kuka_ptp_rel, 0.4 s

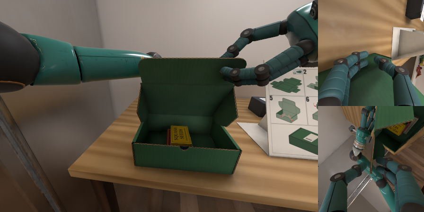R joints 73 82 -67 124 -71 19 20, 459 -91 258, 37 81 -45, -74 -4 -68, 21, tips 0 -18 144, 12 20 146, -12 20 146. L joints 74 21 -53 51 -88 60 -63, 598 -62 73, 9 -64 -76, -10 -77 63, 12, tips 0 15 145, 12 -14 146, -12 -14 147. Torso joints 481. Base. Head 8 23. Camera 200 13 271, 91 13 -39, 14 -99 0

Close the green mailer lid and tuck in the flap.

R: PTP_REL {A1 0.71, A2 -0.93, A3 -0.91, A4 -0.35, A5 -1.85, A6 -0.35, A7 1.75}
R: GRIP(13.4)
R: SET_thumb({thumb_x 0.0, thumb_y -3.8, thumb_z 3.6})
R: SET_index({index_x 0.0, index_y 0.7, index_z 2.0})
R: SET_middle({middle_x 0.0, middle_y 1.6, middle_z 2.0})
L: PTP_REL {A1 0.01, A2 -0.03, A3 0.02, A4 -0.11, A5 0.04, A6 0.02, A7 -0.09}
L: GRIP(13.1)
